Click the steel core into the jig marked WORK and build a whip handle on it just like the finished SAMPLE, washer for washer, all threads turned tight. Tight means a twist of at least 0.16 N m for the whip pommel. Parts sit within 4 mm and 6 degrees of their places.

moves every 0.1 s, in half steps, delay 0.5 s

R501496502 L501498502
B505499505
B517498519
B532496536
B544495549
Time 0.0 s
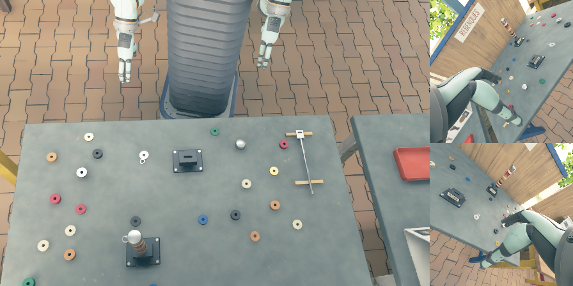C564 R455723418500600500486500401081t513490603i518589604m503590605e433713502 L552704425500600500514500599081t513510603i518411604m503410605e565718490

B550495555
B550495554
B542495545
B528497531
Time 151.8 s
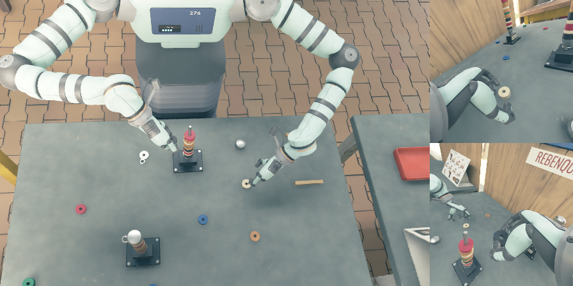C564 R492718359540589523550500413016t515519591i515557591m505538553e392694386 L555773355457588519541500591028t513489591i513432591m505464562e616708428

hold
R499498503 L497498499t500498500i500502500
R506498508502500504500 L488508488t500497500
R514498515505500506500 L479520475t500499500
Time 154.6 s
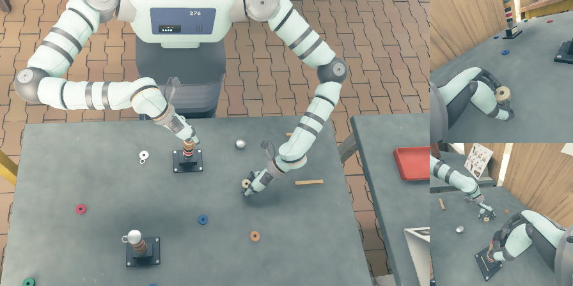C564 R503731369532588534558510419016t514519591i514558592m505537557e401699382 L550783349457588519541500591020t514484590i514439591m505464562e609717422

R436496465t498494500i499508499m500500504 Lt501484495i503517492
R419510458m500500505 Lt501486495i503514493m500500497
R410528458497500499500m500500505 Lt501485495i503515493m500500497
R408544463t500499500 Lt501486495i503514494
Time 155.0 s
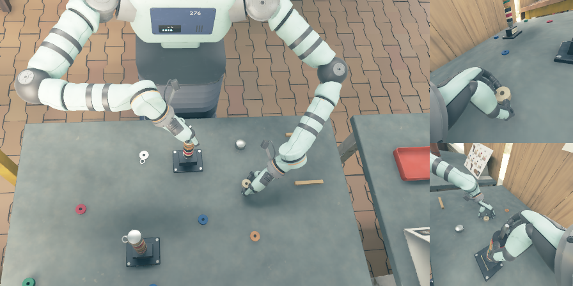C564 R501731367532588534558510419019t514517591i514560592m505537556e399700383 L550783349457588519541500591018t514483591i514441591m505464562e609717422

R409550465496500497500 Lt501487496i502513495m500500497
R409550465m500500501 L501494502t500489496i501512495
R409550465497500499500 L501476502t501490496m500500498
R412550466497500499500 L497454504t501491497i501511496m500500498e509468496
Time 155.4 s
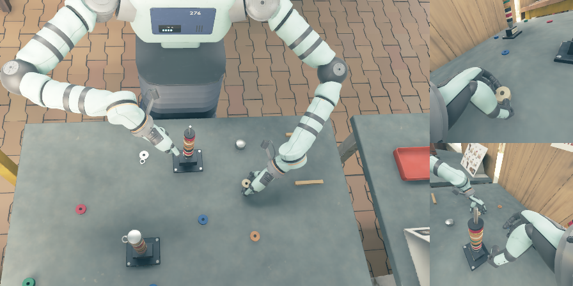C564 R484734358532588533558509419028t513511591i513567591m505537560e388700390 L550783349457588519541500591016t514482591i515442591m505463558e609717422

R410552467496500497500 L490436507t500492497i501510496e513454494
R409550465 L480422510t500493497i502509496m500499498
R409550465497500499500 L464414513
R411550464497500499500 L453408517i501508497
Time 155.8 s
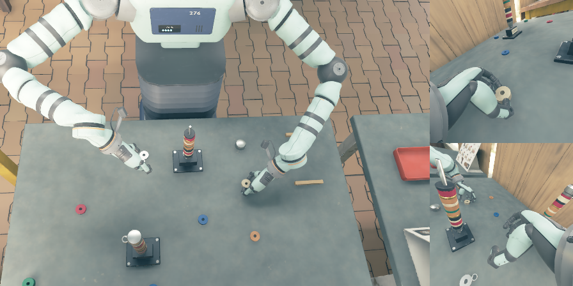C564 R464746350534588532558507419029t513511591i513568591m505536562e378705401 L550781349457588519541500591016t514482591i514442592m505463555e610716422

R411550464497500499500 L446406522t499494498i501508497
R412550466495500498500 L446406522
R415548468 L446406522
R422544469497500499500 L444406523
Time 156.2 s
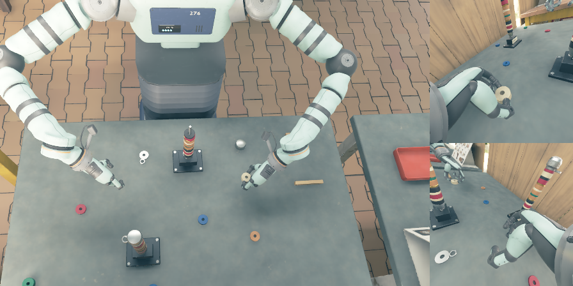C564 R445757341536588530559504419029t513511591i513568591m505536562e374710407 L546766351457589519541501591017t515482591i514442592m505463553e613704421

R438534475 L444406523
R458524483498500501500 L446406522
R480510492 L444408523e478450478
R495500498 L443416524
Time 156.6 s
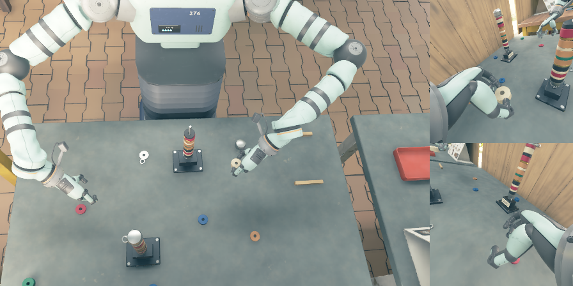C564 R425769333538588529559501419029t513511591i513568591m505536562e375717408 L534746355458589519541500591017t514481591i514442592m505462553e613692419

R501496502 L440436528
L438460528
L449482523
L463496516
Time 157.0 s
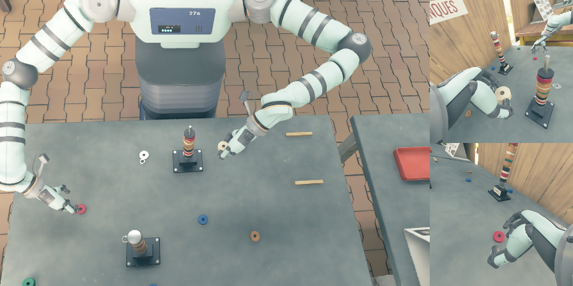C564 R415775329539588528559500419029t513511591i513568591m505536562e380721405 L522726359458589519541500591017t514481591i514442592m505462553e610681416

L482498509
L496498506
hold
Lt499495498
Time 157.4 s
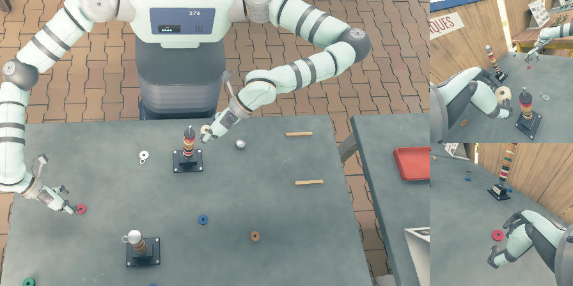C564 R415775329538588528559500419029t513511591i513568591m505536562e380721405 L509717364458589519541500591017t514481591i514442592m505462553e604675410

hold
Lt500495498
hold
L503498501
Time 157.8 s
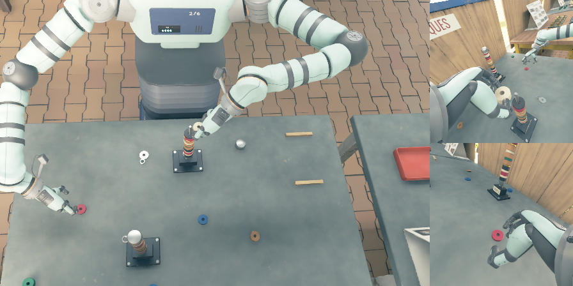C564 R415775329538588528559500419029t513511591i513568591m505536562e380721405 L506717365457588519541500591017t514481591i514442592m505462553e603675409

hold
hold
hold
R514508493t500502500i500499500 L493498508
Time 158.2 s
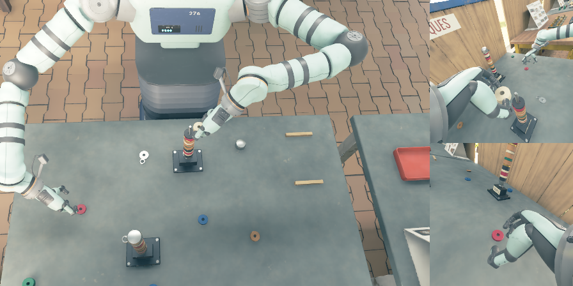C564 R415775329538588528559500419029t513511591i513568591m505536562e380721405 L506717365457588519541500591017t514481591i514442592m505462553e603675409

R527520482t500505499i500496499m500500499 L484498512
R526524480t500502500i500499500m500501500 L481498512
R522524485t501505499i501496499m500500499 L481498512
R514524493t500499500i500501500m500500501 L483500511
R506520499 L487502509
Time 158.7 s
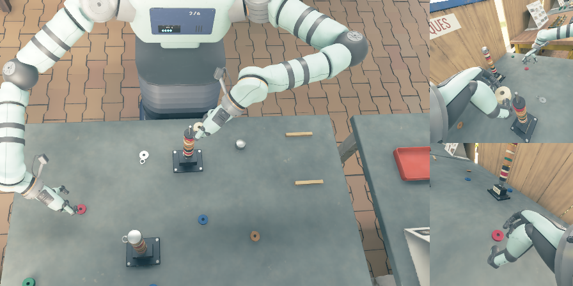C564 R416776328538588528559500419029t513511591i513568591m505536562e381721404 L506717366457588519541500591017t514481591i514442592m505462553e603675408

L493502508
R502500504 L498502505
Ri500500501 L499504503
L501508502
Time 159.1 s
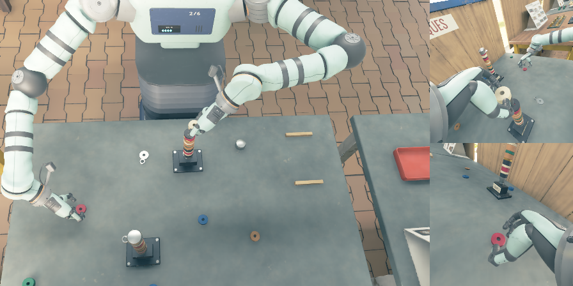C564 R420782324538588528559500419024t513515590i514565591m505537562e387725400 L502717367457588519541500591017t514481591i514442592m505462553e600675406

L501510502
L502508504
L502504504
hold
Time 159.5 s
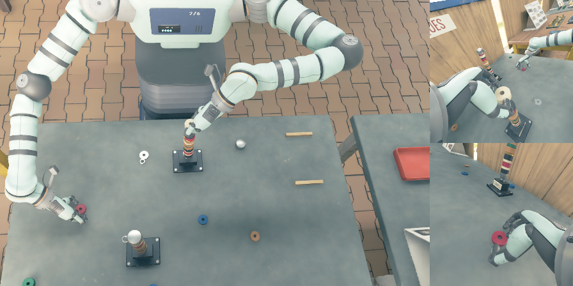C564 R420784324538588528559500419026t513513590i513566591m505537563e388726400 L500719368457588519541500591017t514481591i514442592m505462553e599676405

hold
hold
R502502504 L501512502
R502506504t501502500i500497500 L501528502
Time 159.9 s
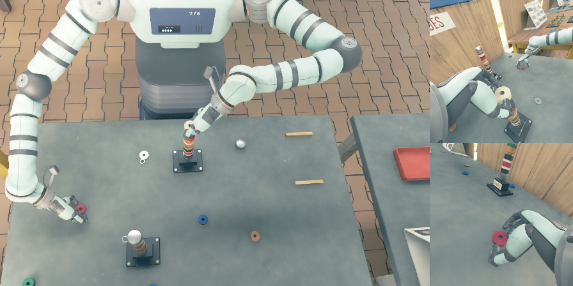C564 R420784324538588528559500419026t513513590i513566592m505537563e388726400 L500721368457588519541500591017t514482591i514442592m505462553e599677405

Rt501504500i500495500 L501530502
L501524502t499496498i501506498
Ri500495500 L501518502t500499499i501502499
Rt500502500i500495500 L501514502t500501500i500499500
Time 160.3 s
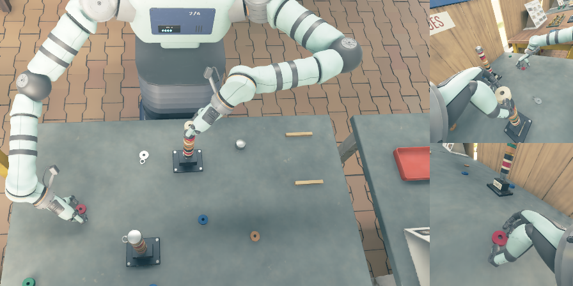C564 R420785324538588528559500419026t513513590i513566592m505537563e389726400 L500722368457588519541500591017t514482591i514442592m505462553e599678405

L499506503t500502500i500499500
Rt500502500i500497500 L504500500t500503500i500498500
Ri501497499m500500499 L522492491i499498500
Rt500509498i502490496m500500497 L543486483500502500500t499506500i499493500m500500501
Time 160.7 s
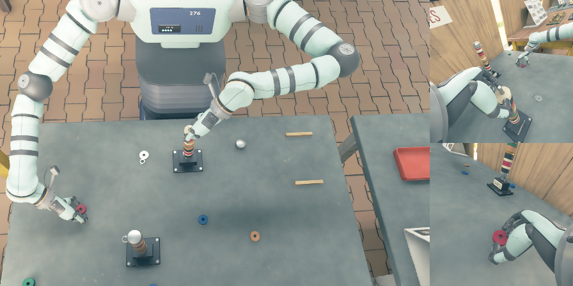C564 R421785324538588528559500419020t514516590i514562591m505537563e389726399 L500728368457588519541500591017t514481591i514442592m505462553e599682404

Rt501516495i503485493 L558494487496508497500t498505500i499493500m500501505
R502500504i503485493m500500497 L565508497493516495500m500500505
Rt501517494i503484493m500500497 L561524510490526494500i500497499m500500505
Rt501515495i502485494 L552538519489532492500t501500499m500500505
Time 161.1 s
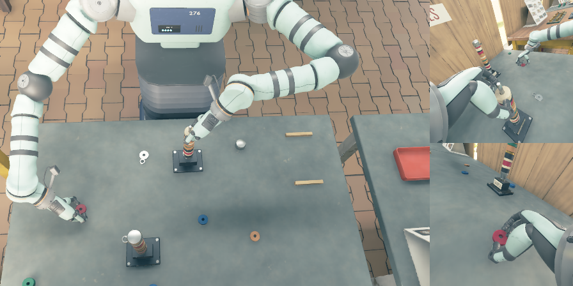C564 R420785324538588528559500419018t514517590i514559591m505537563e389726399 L502729367457588519541500591021t514484591i514439592m505462553e601683405

R501500502t500514495i500486494m500500497 L547542523486534489500
R501496502t500512496i499487494 L546544526486534489500m500500503
R502480504t500511497i500488495m500500497 L545544527486534489500
R502460504t500508497i502490496 L545542527486534489500m500500501
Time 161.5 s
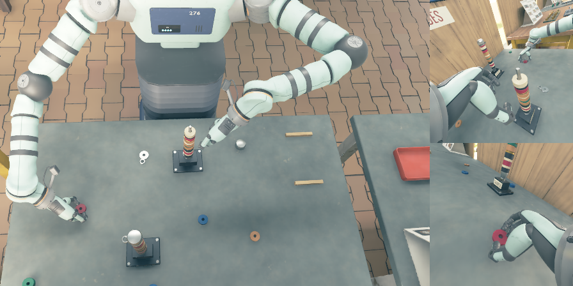C564 R420785324538588528559500419016t515519590i516558591m505537559e389726399 L515731366462591520552503585029t512489591i513433592m505463558e608683413

R511442508t500506497i501492497m500500498 L546542529486534489500
R525432514m500501498 L546544531488534490500
R546430524e465464515 L546544529488534490500
R562430534 L547544528486534489500
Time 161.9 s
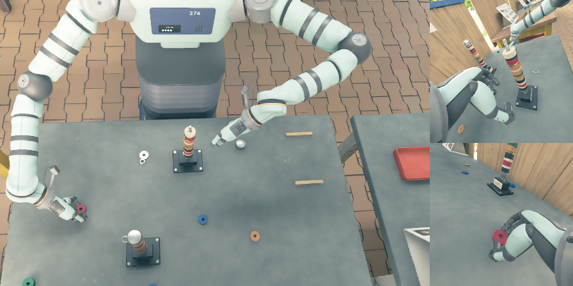C564 R421783324538588528559500419016t514519591i514558591m505537555e388726400 L527743372476595517574507567028t513489590i513432591m505463562e614687420

R570432537 L547544528486534489500
R574432537 L546542529486534489500
R574434537 L545542527486534489500
R572434538 L541540524488532490500
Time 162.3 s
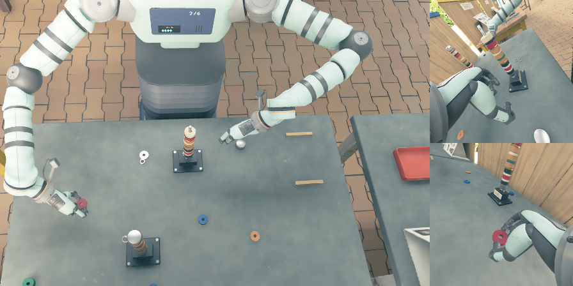C564 R426771327537589527559500419016t514519591i514558592m505538553e380719403 L536752377485598513588507548028t513488590i513432591m505463562e618692427

R572434538 L532530520491524491500
R572434538 L523520515493516495500e504498507
R572434538 L512510510496508497500
R572434538
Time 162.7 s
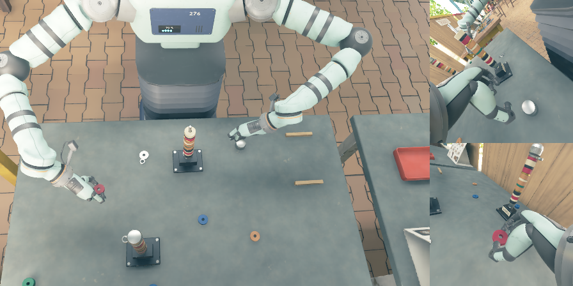C564 R442757335537589527558500419017t514519591i514558592m505538553e375711405 L547762383495600505597503523028t513488590i513432591m505463562e620695433

R572436538
R572434538
R573434540
R572434538
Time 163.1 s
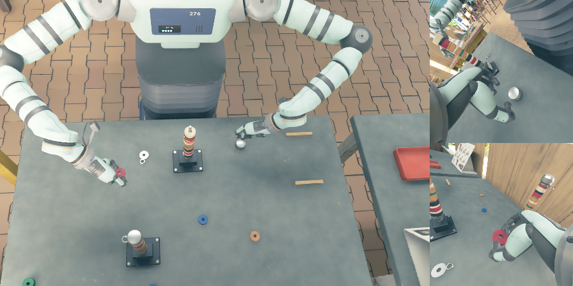C564 R457743343538589527558500419017t514519591i514558592m505538553e376704402 L552767386500600500599500510028t513488590i513432591m505463562e621695435

R572440538 L501496502
R571448539
R566462539
R561480537
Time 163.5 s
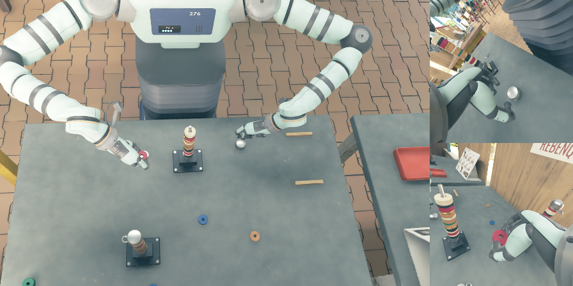C564 R476727352538589527559500419016t514519591i514558592m505538553e380697396 L552767386500600500599500510028t513488590i513432591m505463562e621695435

R546492529
R530498521
R515498513t500504498i501494498
Rt500502499i501496499
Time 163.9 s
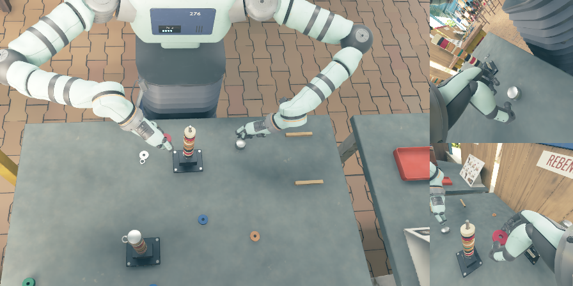C564 R489718359538588528559500419016t514519591i514558592m505538553e389692389 L553767385500600500599500510028t513488590i513432591m505463562e621695435

Rm500500501
Rm500499502
hold
Rm500500502
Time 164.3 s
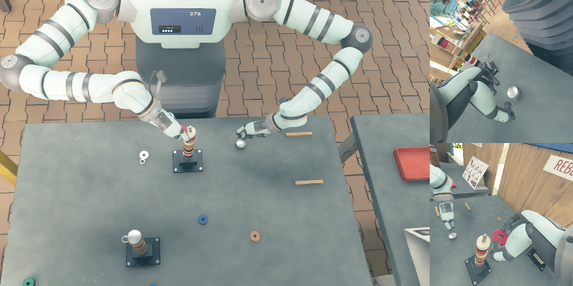C564 R497718364538588528559500419016t514519591i514558592m505538553e394691385 L553767385500600500599500510028t513488590i513432591m505463562e621695435

hold
L496496502
hold
hold
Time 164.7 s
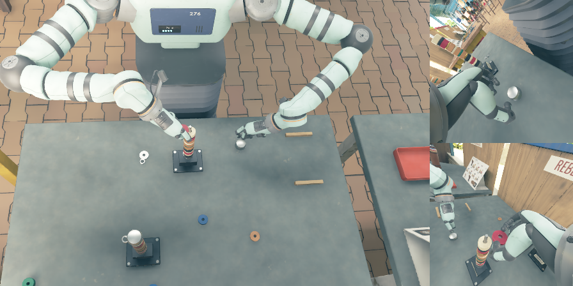C564 R497718364538588528559500419016t514519591i514558592m505537555e394692385 L553767386500600500599500510028t513488590i513432591m505463562e621695435

L498498501
hold
R503496505499500498500
R510496511496500497500
R514498515496500496500
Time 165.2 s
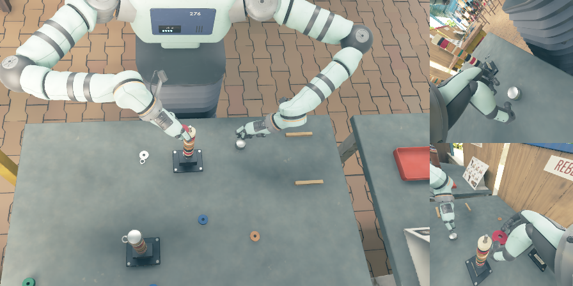C564 R497718364538588528559500419016t514519591i514558592m505538556e394692385 L552767385500600500599500510028t513488590i513432591m505463562e621695435

R516498519496500496500
R515500517496500496500t500501499m500499501
R513502513
R506504508498500496500
R503504505
R500504504
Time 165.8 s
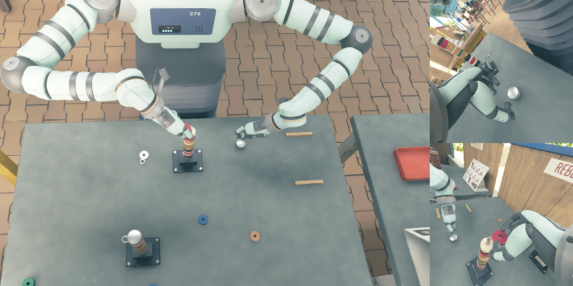C564 R499718366540588526559497419016t514519591i514558592m505538556e395693384 L552767385500600500599500510028t513488590i513432591m505463562e621695435

R499506503
R499508503
R499510503
R499506503m500500499
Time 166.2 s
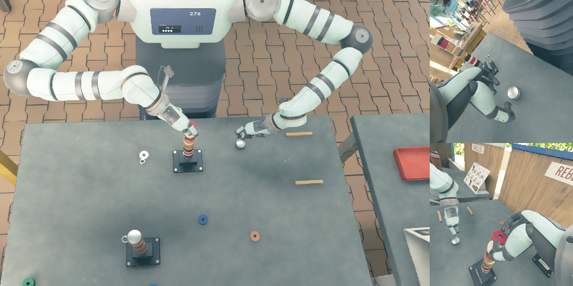C564 R502719368542587524558494419016t515519591i514558592m505537557e396695384 L552767385500600500599500510028t513488590i513432591m505463562e621695435

hold
R498498501
hold
hold
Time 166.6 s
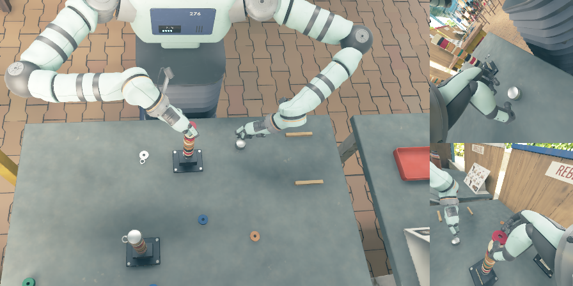C564 R502721368542587524558494419016t515519590i515558592m505537557e396696384 L552767385500600500599500510028t513488590i513432591m505463562e621695435

R499510503
R499522503i500497499
R498522501t500501500i500499500
R498516501t500499500i500501500
Rt500498500i500502500
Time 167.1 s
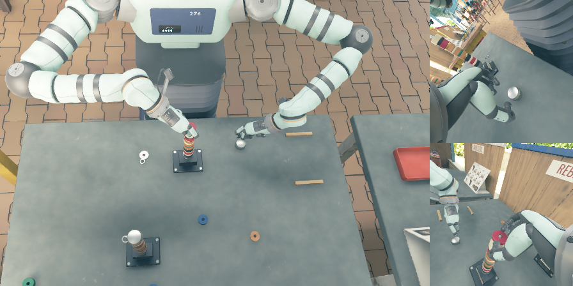C564 R502722368542587524559494419016t515519591i515558592m505537556e396696384 L552767385500600500599500510028t513488590i513432591m505463562e621695435

R497500499t500497500i500503500
R481494489t500497500i500503500
R462488478t499494500i499507500m500500501
R447494475500494500500t498494500i499507499m500500504
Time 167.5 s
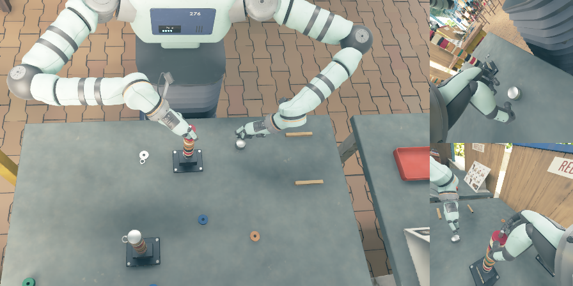C564 R502727368542587524559494419016t515519591i514558592m505537556e396700385 L552767385500600500599500510028t513488590i513432591m505463562e621695435

R442510478500486500500t498496500m500500505
R446532491501476502500m500500505
R455548504499468503500
R460554509499464503500
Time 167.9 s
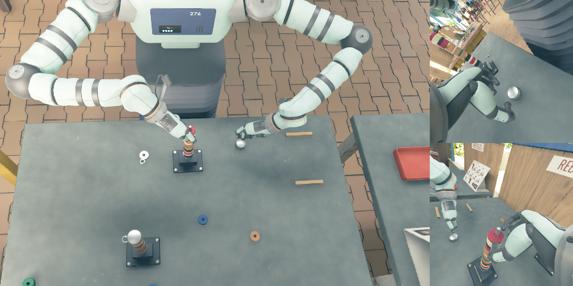C564 R498726365542587524559494419022t515515591i514562592m505537556e393699387 L552767385500600500599500510028t513488590i513432591m505463562e621695435

R461556511501464502500m500500501
R459558512501464502500
R459558512500464504500
R460556513500464504500
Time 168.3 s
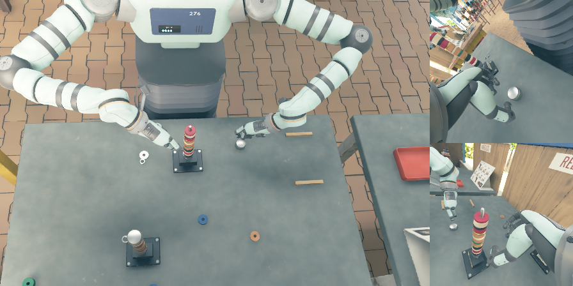C564 R487733363537588531571495430029t513511591i513567591m505536561e385701393 L552767385500600500599500510028t513488590i513432591m505463562e621695435

R460556513499464503500
R461556511499466503500
R461558511501464502500
R460558513502464504500
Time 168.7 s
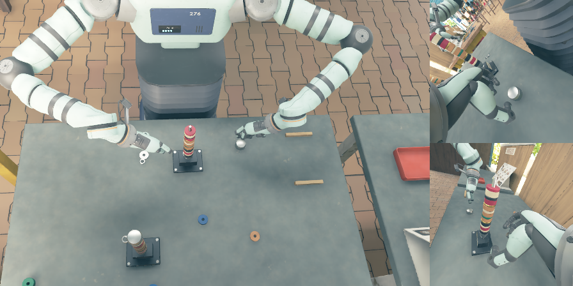C564 R477746365526588540588496452029t513511591i513567591m505536562e383709396 L552767385500600500599500510028t513488590i513432591m505463562e621695435

R462556512500466504500
R463552512499468503500
R465548511499470503500
R471538510499476503500
